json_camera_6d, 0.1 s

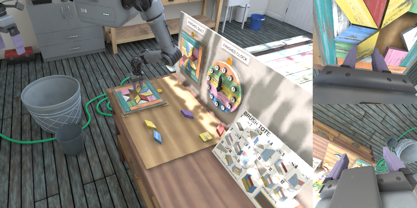R -549 -211 888, 0 78 63, -91 -26 31, 94. L -132 -117 1690, 0 78 63, -91 26 -32, 39. Base. Camera 1034, 1 -78 -63
{"right": {"position": [-0.549, -0.211, 0.888], "rotation": [-0.407, 0.575, -0.710, -0.913, -0.260, 0.313], "gripper": 0.094}, "left": {"position": [-0.132, -0.117, 1.690], "rotation": [0.408, 0.574, -0.710, -0.913, 0.257, -0.316], "gripper": 0.039}, "base": [0.000, 0.000, 0.000]}

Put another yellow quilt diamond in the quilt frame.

{"right": {"position": [-0.549, -0.211, 0.888], "rotation": [-0.407, 0.575, -0.710, -0.914, -0.260, 0.313], "gripper": 0.094}, "left": {"position": [-0.134, -0.113, 1.696], "rotation": [0.407, 0.575, -0.709, -0.913, 0.256, -0.317], "gripper": 0.054}, "base": [0.000, 0.000, 0.000]}
